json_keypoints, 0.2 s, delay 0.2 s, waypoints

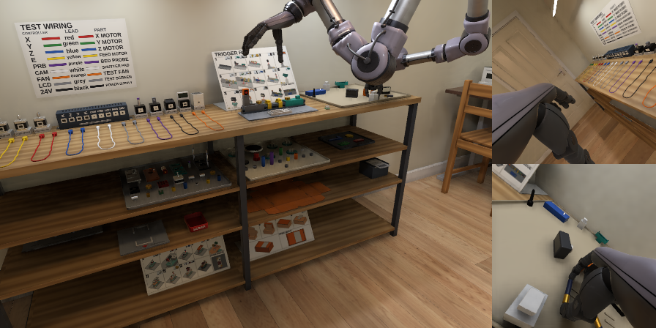R 416 -495 869, 2 -1 -100, 91 -41 2, 27, tips 15 16 125, 23 72 126, 5 44 74, -11 40 66, -27 38 59. L 472 334 1140, 12 23 -97, -62 -74 -25, 96, tips 15 12 123, 26 -105 124, 5 -106 125, -16 -106 122, -40 -102 103. Base. Camera -192 1190 1236, 61 -69 -39, -76 -65 -5
{"right": {"points": [413.4, -494.3, 989.4, 394.5, -485.4, 868.9, 437.7, -504.7, 870.0], "thumb": [14.7, 15.7, 124.8], "index": [22.8, 72.5, 125.9], "middle": [5.0, 43.6, 73.9], "ring": [-11.3, 40.0, 65.7], "little": [-27.1, 37.9, 59.1]}, "left": {"points": [458.4, 306.6, 1256.4, 436.4, 290.8, 1125.9, 508.5, 376.9, 1154.9], "thumb": [15.0, 12.0, 123.1], "index": [25.9, -105.4, 124.4], "middle": [5.0, -106.2, 125.3], "ring": [-16.1, -106.3, 121.7], "little": [-39.7, -102.0, 103.2]}, "base": [0.0, 0.0, 0.000]}

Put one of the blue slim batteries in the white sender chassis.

{"right": {"points": [412.8, -493.9, 1004.4, 401.4, -488.3, 884.0, 430.8, -501.8, 884.9], "thumb": [14.8, 22.5, 123.6], "index": [21.7, 64.8, 124.8], "middle": [5.0, 43.7, 68.3], "ring": [-11.4, 40.1, 60.5], "little": [-27.1, 37.9, 55.7]}, "left": {"points": [458.7, 307.1, 1257.5, 436.4, 290.7, 1127.1, 508.2, 377.3, 1155.6]}, "base": [0.0, -0.4, 0.000]}
